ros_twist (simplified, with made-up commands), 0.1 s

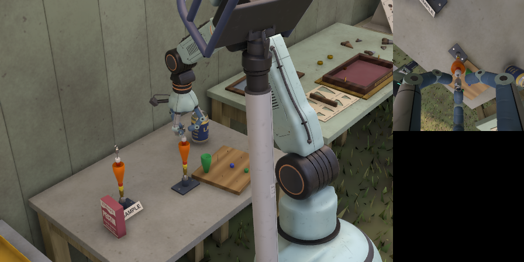R 474 -14 222, 0 0 -100, 43 -90 0, 26, tips 0 -21 132, 19 11 132, -18 11 132. Base. Camera -665 917 1119, 65 -56 -52, -66 -75 -2

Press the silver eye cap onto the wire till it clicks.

twist: {linear: {x: 0.000, y: 0.000, z: 0.000}, angular: {x: 0.00, y: 0.00, z: 0.00}}
gripper: {position: 0.026}
thumb: {thumb_x: 0.000, thumb_y: 0.000, thumb_z: 0.000}
index: {index_x: 0.000, index_y: 0.000, index_z: 0.000}
middle: {middle_x: 0.000, middle_y: 0.000, middle_z: 0.000}
cmd_vel: {linear: {x: 0.000, y: 0.000}, angular: {z: 0.00}}
